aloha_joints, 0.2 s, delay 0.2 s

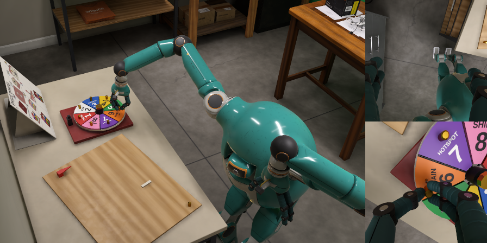R joints 78 127 -92 90 115 -60 27, 277 -697 98, 6 -8 -99, 63 -77 11, 2, tips 0 -9 145, 12 10 147, -12 10 146. L joints 158 93 -93 108 -48 115 -35, 330 291 411, 0 0 -100, 0 -100 0, 126, tips 0 75 145, 12 -74 147, -12 -74 147. Torso joints 434. Base. Camera 1036 724 1426, -47 -58 -67, -79 61 3
[2.761, 1.615, -1.615, 1.882, -0.830, 2.007, -0.613, 1.00, 0.000, 0.075, 0.145, 0.012, -0.074, 0.147, -0.012, -0.074, 0.147, 1.369, 2.215, -1.613, 1.564, 2.014, -1.052, 0.464, 0.02, 0.000, -0.009, 0.145, 0.012, 0.010, 0.147, -0.012, 0.010, 0.146, 0.434, 0.000, 0.000, 0.000]

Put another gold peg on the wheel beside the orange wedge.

[2.761, 1.615, -1.615, 1.883, -0.830, 2.007, -0.613, 1.00, 0.000, 0.075, 0.145, 0.012, -0.074, 0.147, -0.012, -0.074, 0.147, 1.362, 2.187, -1.637, 1.552, 2.030, -1.023, 0.461, 0.00, 0.000, -0.006, 0.144, 0.012, 0.006, 0.146, -0.012, 0.008, 0.146, 0.434, 0.000, 0.000, 0.000]
